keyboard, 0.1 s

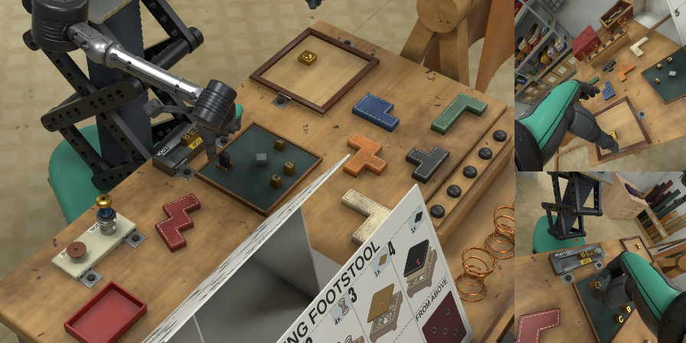R -62 1096 1124, 1 100 -1, 2 1 100, 4, tips 15 34 124, 16 60 125, 7 44 65, -9 41 57, -21 41 52. L 77 936 1390, 0 100 0, -83 0 56, 96, tips 15 12 123, 21 -106 124, 4 -106 125, -13 -107 122, -28 -104 102. Camera 1175, 1 72 70, 100 -2 0

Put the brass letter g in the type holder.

R> a11 w9 q9 x4
